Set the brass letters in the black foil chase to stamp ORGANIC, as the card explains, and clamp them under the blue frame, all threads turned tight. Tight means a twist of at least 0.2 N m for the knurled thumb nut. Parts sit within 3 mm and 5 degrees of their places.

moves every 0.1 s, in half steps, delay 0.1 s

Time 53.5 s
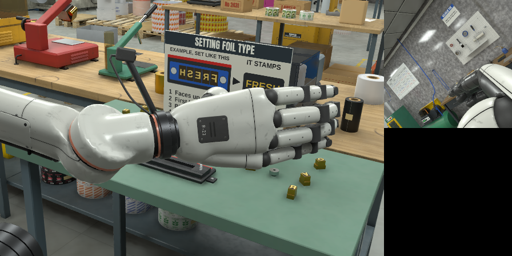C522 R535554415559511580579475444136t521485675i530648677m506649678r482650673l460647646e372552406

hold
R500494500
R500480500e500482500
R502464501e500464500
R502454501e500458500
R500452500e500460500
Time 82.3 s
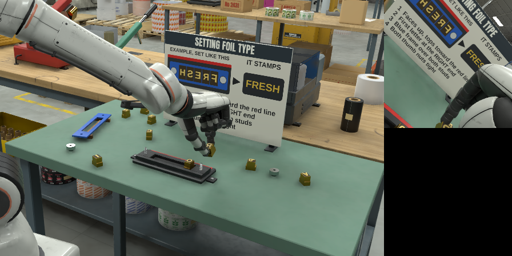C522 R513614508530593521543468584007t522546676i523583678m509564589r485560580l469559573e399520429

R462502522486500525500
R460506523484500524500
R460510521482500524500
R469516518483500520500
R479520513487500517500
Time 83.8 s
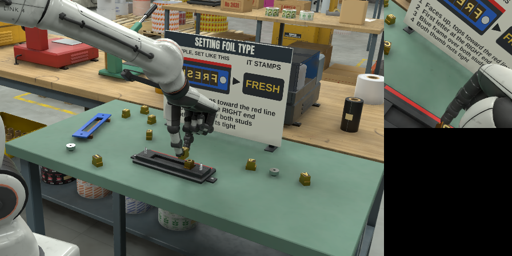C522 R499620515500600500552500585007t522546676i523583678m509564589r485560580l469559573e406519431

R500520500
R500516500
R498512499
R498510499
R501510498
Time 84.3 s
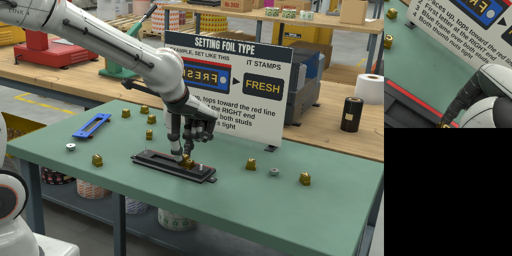C522 R499625515500600500552500585006t522546676i522584678m509564589r486561579l469559573e408519432

R503508497
R505506497
R502504499
hold
R500502500
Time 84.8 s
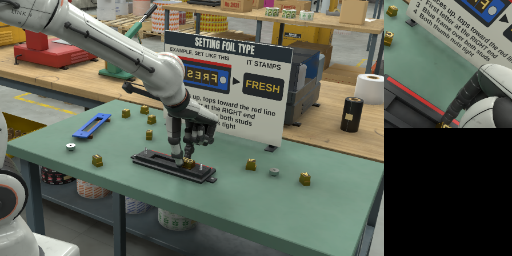C522 R500627514500600500552500585006t522546676i522584678m509564589r486561579l469559573e409519433

hold
hold
Rt501507498i501493498
R502500501t500499500i500499500
Ri500501500
Rt500499500i500502500
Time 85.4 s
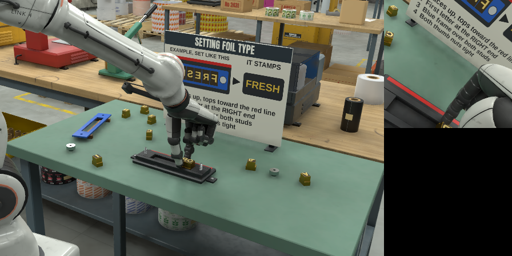C522 R500627514500600500552500585008t522544677i522584678m509564589r486561579l469559573e409519433

Rt500499500i500503500
Rt500498500i499503500
Rt500492500i499512500m500499506r500498505l501498503
Rt499490500i498514500l500498504
Rt499494500i499511500m500499511r500497509l501497508
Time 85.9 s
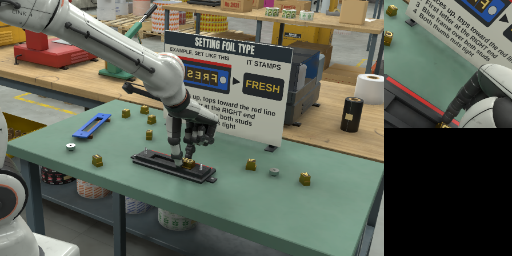C522 R500627514500600500552500585012t522542677i522587678m509564589r486561579l469559573e409519433

R498496499t499500500i500502500r500499506l500499505
R498478499502502501500t500502500i500498500m499501505r500500505
R498456501504506501500i500497500m499500503r500500503l501500502
R491444516509514498500m500500503r500500503l501500502
R482446532514522496500m500500503r500500503l501500502
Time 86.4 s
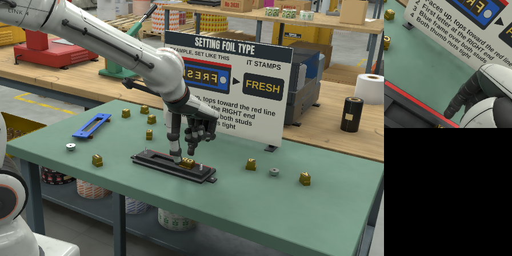C522 R500624514500600501553499585023t521536677i521598678m509562601r486558590l469556581e407519432

R474460544518526497500m500500503r500499502l500500502
R472474550518526497500
R475486549515522498500r500499501l500499502
R478492544513518498500l501499501
R482496538513514500500
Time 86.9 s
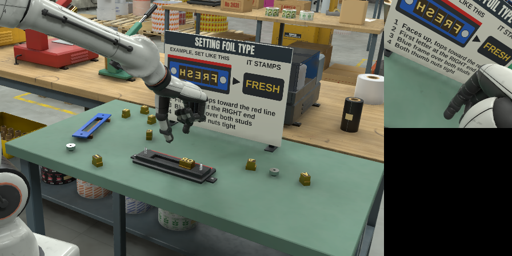C522 R494613527505599515571486569022t521536677i521597678m509561605r486557593l469556584e400520425

R481498534513514500500
R483500528511512499500
R486498527510510501500
R488498526508510500500
R486500525508510500500
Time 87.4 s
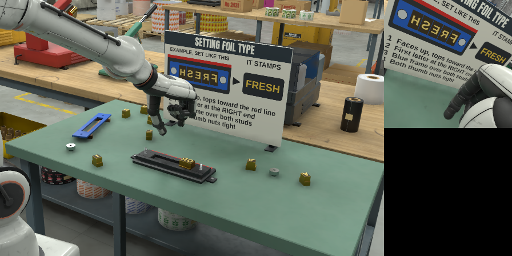C522 R490613535508597523578480559022t521536677i521597678m509561605r486557594l470555585e401520424

R486502525508512500500
R486502527508512502500
R484500531510512503500
R483498535510514503500
R478500546511518503500
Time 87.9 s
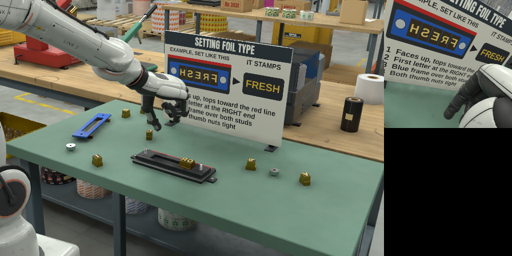C522 R486613544510595530585476548022t521536677i521597678m509561605r486557594l470555585e404520426

R471502560515524505500
R466502571516528509500
R463500581517530512500
R461500586514530515500
R461502588514530517500
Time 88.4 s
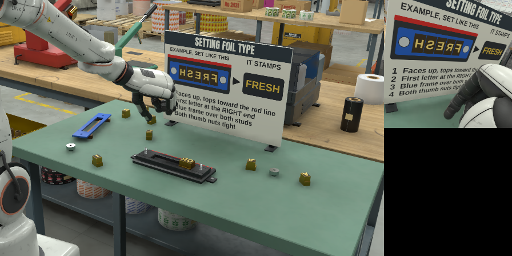C522 R479613562512591540595477524022t521536677i521597678m509561605r486557594l470555585e410519437

R459502588511530518500
R459502588511530518500
R458500590510532516500
R458500592510532516500
R458502592510532514500
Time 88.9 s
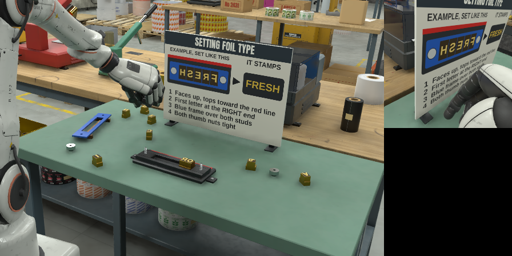C522 R468613587511588546599492492022t521536677i521597678m509561605r486557594l470555585e413524461

R458506592510534509500
R456516589510534503500
R458526583511532499500
R469536560509528497500
R481542536508522494500
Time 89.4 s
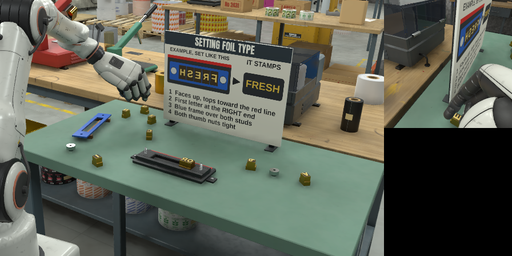C522 R457616612521585549591500460022t521536677i521597678m509561605r486557594l470555585e410540490

R493528515507512496500
hold
R503494497
hold
hold
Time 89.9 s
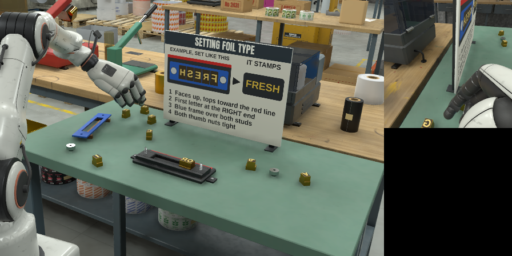C522 R454622617529582549586500450022t521536677i521597678m509561605r486557594l470555585e407548498

hold
hold
R505496497
hold
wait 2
R511506505500498500500
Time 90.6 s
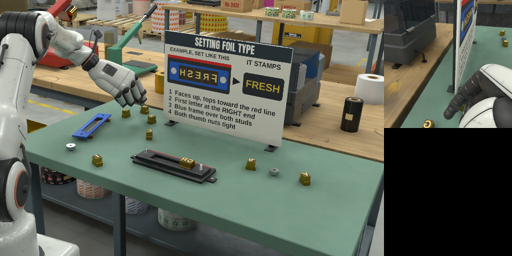C522 R455622617529582549587500450022t521536677i521597678m509561605r486557594l470555585e408548498

R521512513
R532516518500496500500
R535514521500494500500
R530518519
R516522515502498501500t500503500i500497500
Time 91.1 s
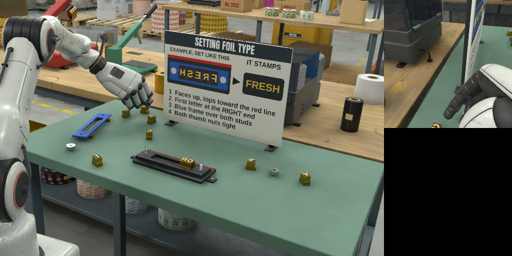C522 R461625621527582550588500453022t521536677i521597678m509561605r486557594l470555585e410551501

R509522511t500505500i500495500
R508516509t500505500i500494500
Rt500505500i500494500
Rt500504500i500494500
Rt500504500i500494500
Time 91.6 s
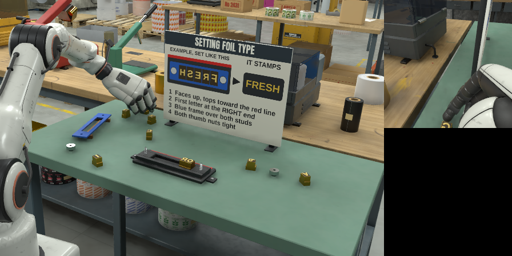C522 R463631625527582550588500453015t521541677i522592678m509561605r486557594l470555585e411556505

Rt500504500i501494500
Rt500504500i501494500
Rt499500500i500498500
Rt500506498i500493497m500500499r500500499l500500499
Rt501512497i502488496m500500495r500500496l501501497
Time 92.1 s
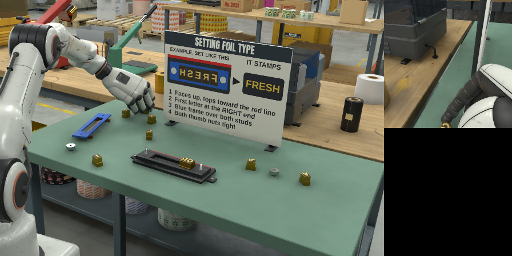C522 R463630625527582550588500453007t521545677i522585679m509562605r486557594l470555585e411555504

Rt502516495i503485495l501501496
Rm500500495r500500496l501501496
R497486495498500499500t502516495i502485495m500500495r500500496l501501496
R490466491496500501500r500500496
R482444476493500504500m500500496r500501496l500501497
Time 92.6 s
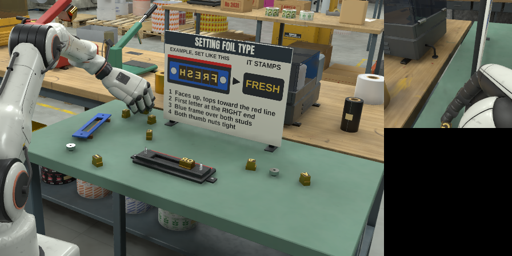C522 R463630625527582550588500453005t522547676i523584678m509562599r486557588l470557579e411555504

R480432454488500507500t501515496m500500496r500501496l500500497
R488436429484500510500m500500496r500501496l500501497
R498452410482500511500t502515496m500500496r499501496l500501497
R512470399480500511500m500501496
R523484396481498509500r499502498l500501498
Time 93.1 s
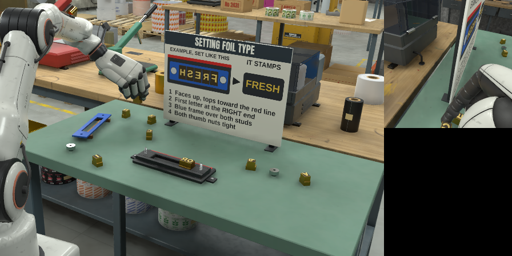C522 R459615610521589540589500454006t521546676i522584678m509562593r486558582l470558574e411544494

R529492404485490508500
R531496418488478505500
R533496426489468503500m500501499r500502499
R532496430491464502500
R534496431496464501500
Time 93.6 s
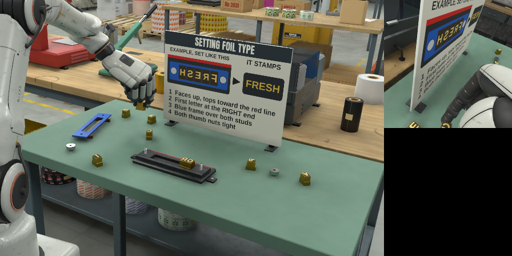C522 R466614586510594531595500469006t522546676i522584678m509564590r486560580l469559572e414529473

R534496431498464501500
R536496429498464499500
R536494429501464498500
R536496429502464499500
R538496430504464501500
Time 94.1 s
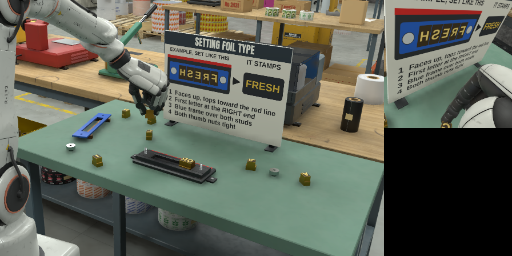C522 R474614568499595530600500504007t522546676i522584678m509564589r486561580l469559572e414521449

R534496435504466501500
R530496442506472502500
R525496451506476502500
R522496461506480500500
R519496466504482499500
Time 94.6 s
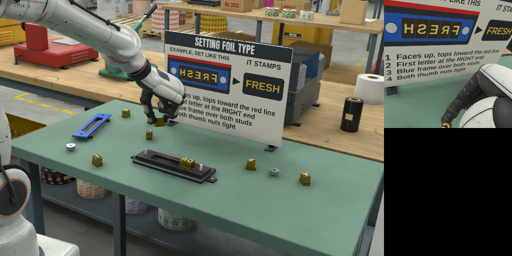C522 R481614551488594532594501534007t522546676i522584678m509564589r486561580l469559572e409519433

R516500467504484501500
R515498471503486503500
R515500471503486503500
R514498473504486501500
R513498471504486501500
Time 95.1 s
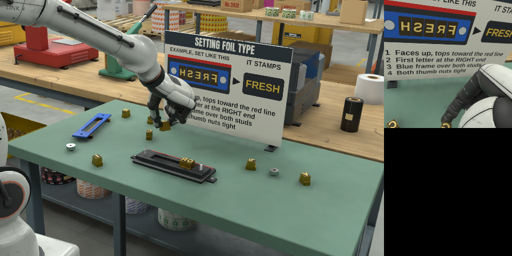C522 R485614544482592534588500547007t522546676i522584678m509564589r486561580l469559572e407519431

R514498469505484504500
R516500467505482504500
R519502464505480504500
R521502458506478506500
R523502451508474509500
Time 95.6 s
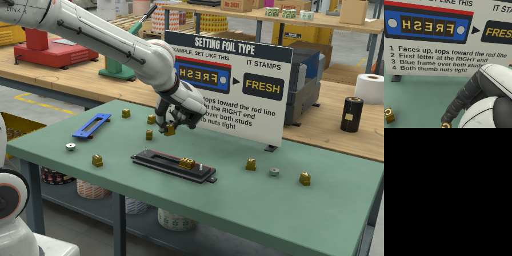C522 R489614536475590534580500560007t522546676i522584678m509564589r486561580l469559572e407519432

R526504443508468509500
R526510441510466509500
R526516441509466511500
R519522451505472510500
R512526468502478509500
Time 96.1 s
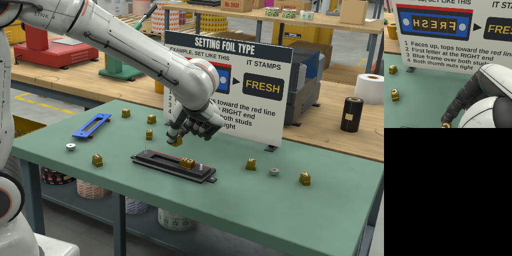C522 R495616520458585532559499581007t522546676i522584678m509564589r486561580l469559572e420520437

R505522485500484506500
R502512494
R499502498
hold
hold
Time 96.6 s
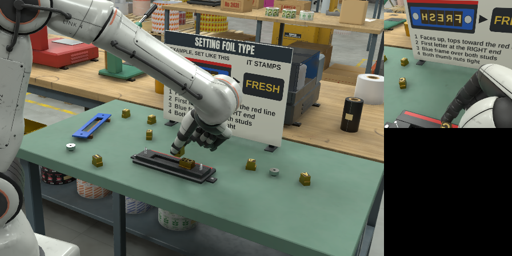C522 R496620516451582528549500587007t522546676i522584678m509564589r486561580l469559572e429522439

Rt503515496
hold
R496500501
hold
hold
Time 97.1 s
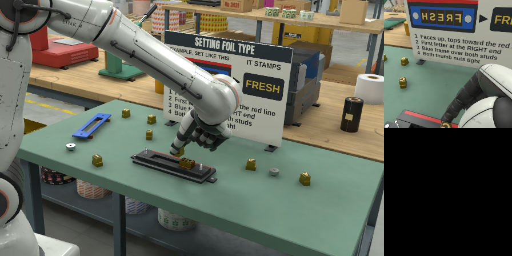C522 R496620516450582528549500587007t522546676i522584678m509564589r486561580l469559572e429522439

R498498499
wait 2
R500506500
R499516502
R498520501
R498520501
